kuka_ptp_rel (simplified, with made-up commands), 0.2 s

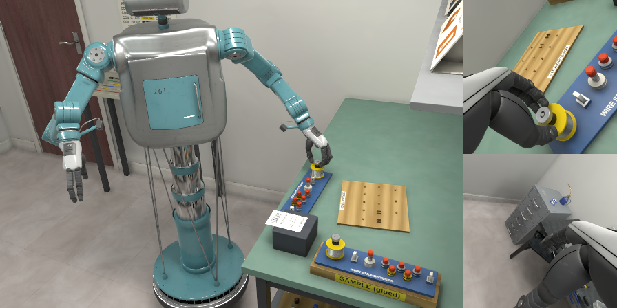R joints 31 35 -15 116 31 -95 26, 492 -283 1081, 0 0 -100, 100 0 0, 96, tips 15 -12 123, 21 106 124, 4 106 125. L joints -45 28 31 122 16 -56 44, 222 509 898, 0 0 -100, -74 -68 0, 30, tips 15 -24 124, 24 -69 125, 6 -69 126. Torso joints 430. Base. Camera 1627 84 1778, -87 6 -49, 11 99 -7

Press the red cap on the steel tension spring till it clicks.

L: PTP_REL {A1 -0.08, A2 0.19, A3 0.28, A4 0.40, A5 0.28, A6 -0.45, A7 0.04}
L: GRIP(30.0)
